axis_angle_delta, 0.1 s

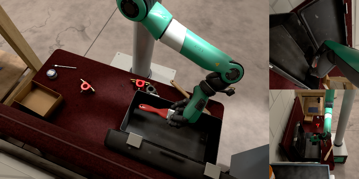R 239 255 167, -1 -56 -83, 100 -1 -1, 27, tips 21 27 153, 22 92 154, 8 56 78. Camera 543 188 844, -46 -15 -88, -36 93 2

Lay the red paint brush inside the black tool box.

position: 0.1 0.6 -1.0; rotation: 1.00 0.02 0.00 2.0; gripper: 1.2; thumb: 0.2 2.0 -0.4; index: 0.3 -2.0 -0.4; middle: 0.0 0.0 0.0
